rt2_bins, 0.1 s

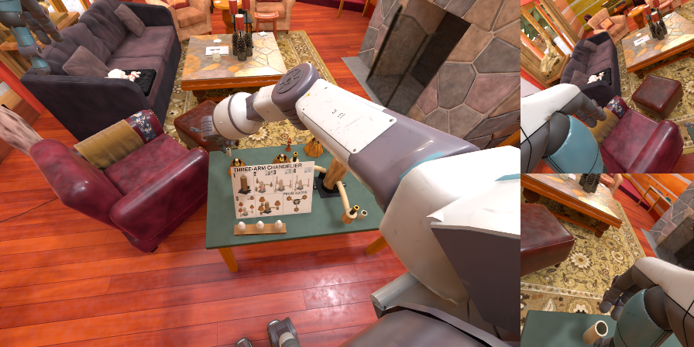R 878 -183 733, 0 0 -100, 71 -71 0, 36, tips 21 30 153, 34 86 154, 9 87 154. L 687 166 1336, 0 0 -100, -100 0 0, 119, tips 22 14 152, 30 -130 154, 6 -130 154. Base. Camera 130 -30 1511, 54 -25 -81, -42 -91 0

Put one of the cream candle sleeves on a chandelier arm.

0 128 127 127 128 128 128 177 128 128 128 128 128 128 128 128 128 128 128 128 128 128 128 0 128 128 128 128 128 128 128 128 128 128 128 128
